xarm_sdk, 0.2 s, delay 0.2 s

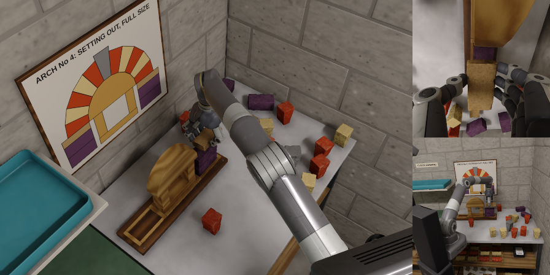R 781 99 196, 6 4 -100, 86 50 7, 50, tips 0 -37 175, 30 36 178, 0 36 178, -30 36 178. Base. Camera -118 476 1376, 59 -25 -77, -40 -92 -1
arm.set_servo_cartesian([781.3, 99.1, 196.2, 176.2, -0.3, 119.9])
arm.set_gripper_position(280)
arm.move_thumb(0.0, -37.4, 175.2)
arm.move_index(30.3, 36.1, 177.8)
arm.move_middle(0.0, 36.2, 177.8)
arm.move_ring(-30.3, 36.3, 178.1)
base.move(0.0, 0.0, 0.0)

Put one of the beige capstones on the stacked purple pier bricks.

arm.set_servo_cartesian([779.6, 115.7, 181.4, 175.8, 0.0, 119.6])
arm.set_gripper_position(199)
arm.move_thumb(0.0, -15.5, 169.2)
arm.move_index(30.3, 24.6, 175.7)
arm.move_middle(0.0, 24.3, 175.5)
arm.move_ring(-30.3, 24.7, 175.8)
